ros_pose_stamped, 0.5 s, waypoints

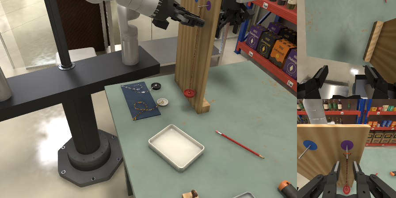R 594 317 363, 17 89 -42, 98 -19 0, 32. L 505 558 236, 0 0 -100, 0 -100 0, 85. Camera 1149 -136 632, -68 36 -63, 47 88 0
right_pose: {position: {x: 0.5940, y: 0.3174, z: 0.3625}, orientation: {x: -0.650, y: -0.537, z: -0.415, w: 0.342}}
right_gripper: {position: 0.0319}
left_pose: {position: {x: 0.5048, y: 0.5582, z: 0.2355}, orientation: {x: -1.000, y: 0.000, z: 0.000, w: 0.000}}
left_gripper: {position: 0.0854}

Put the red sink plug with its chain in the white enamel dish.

right_pose: {position: {x: 0.5950, y: 0.3173, z: 0.3636}, orientation: {x: -0.650, y: -0.537, z: -0.416, w: 0.341}}
right_gripper: {position: 0.0000}
left_pose: {position: {x: 0.5047, y: 0.5581, z: 0.2356}, orientation: {x: -1.000, y: 0.000, z: 0.000, w: 0.000}}
